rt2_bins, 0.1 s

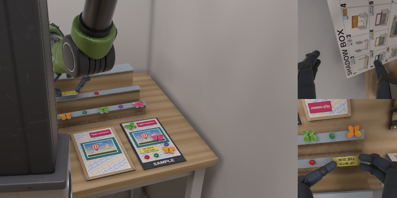R 542 -77 86, 0 0 -100, -24 97 0, 47, tips 0 -32 129, 12 32 131, -12 32 131. L 553 395 285, 67 23 -71, -74 9 -66, 126, tips 0 75 145, 12 -74 147, -12 -74 147. Camera -584 -170 740, 85 -14 -51, -13 -99 5

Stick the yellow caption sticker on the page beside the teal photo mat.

0 128 128 128 128 128 128 191 128 128 128 128 128 128 128 128 128 128 128 128 128 128 128 0 128 128 128 128 128 128 128 128 128
